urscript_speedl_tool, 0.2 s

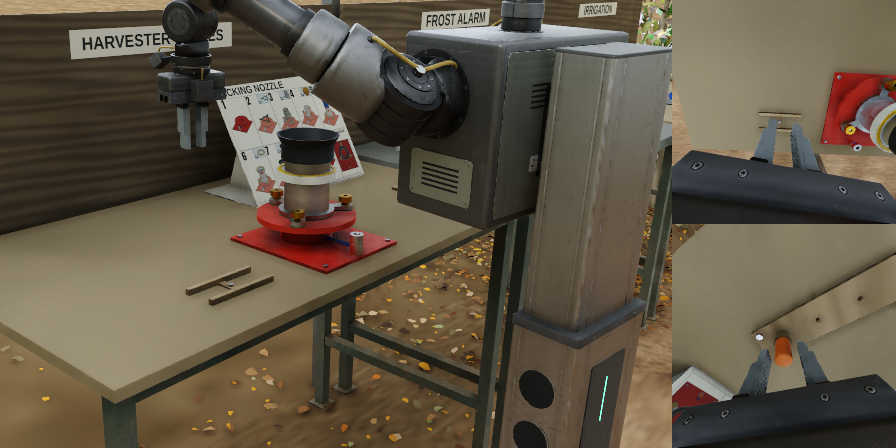R 213 512 1928, -15 99 -9, 55 0 -83, 38. L -244 315 1348, 0 100 0, 76 0 64, 20. Base. Camera 565, 1 33 95, 100 -3 0

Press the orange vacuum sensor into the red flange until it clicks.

speedl(in_tool([0.001, -0.003, 0.003, -0.02, 0.00, 0.00]), a=5) # right
rq_move(250) # right
speedl(in_tool([0.000, 0.000, 0.000, 0.00, 0.00, 0.00]), a=5) # left
rq_move(208) # left
set_base([0.000, 0.000, 0.00])
